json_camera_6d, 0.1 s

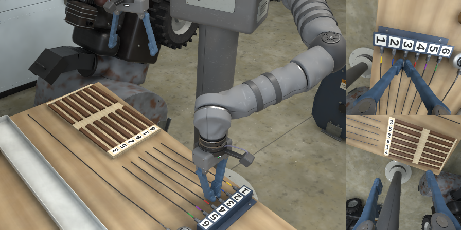R -121 -206 1200, 0 81 59, -94 -21 29, 124. L 103 205 1028, 5 84 54, -71 41 -57, 2. Camera 1593, 0 -81 -59
{"right": {"position": [-0.121, -0.206, 1.200], "rotation": [-0.355, 0.550, -0.756, -0.935, -0.211, 0.285], "gripper": 0.124}, "left": {"position": [0.103, 0.205, 1.028], "rotation": [0.701, 0.357, -0.618, -0.712, 0.412, -0.569], "gripper": 0.002}}

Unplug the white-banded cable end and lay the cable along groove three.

{"right": {"position": [-0.121, -0.206, 1.200], "rotation": [-0.355, 0.550, -0.756, -0.935, -0.211, 0.286], "gripper": 0.124}, "left": {"position": [0.093, 0.198, 1.036], "rotation": [0.700, 0.358, -0.618, -0.712, 0.411, -0.569], "gripper": 0.000}}
